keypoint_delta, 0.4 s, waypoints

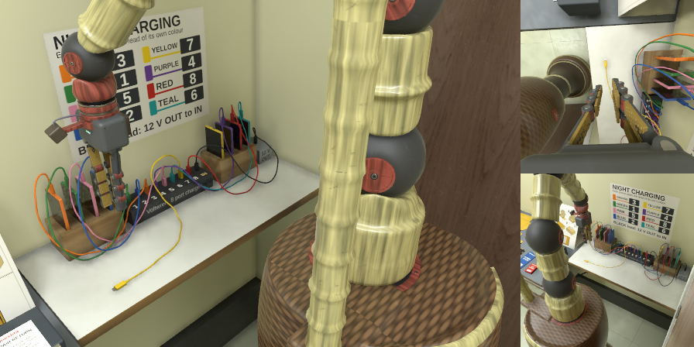R -280 482 723, 0 100 1, -72 -1 70, 21. Base. Camera 695, 0 51 86, 100 0 0

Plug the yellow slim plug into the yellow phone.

R502667497502500501501501500 B500500500
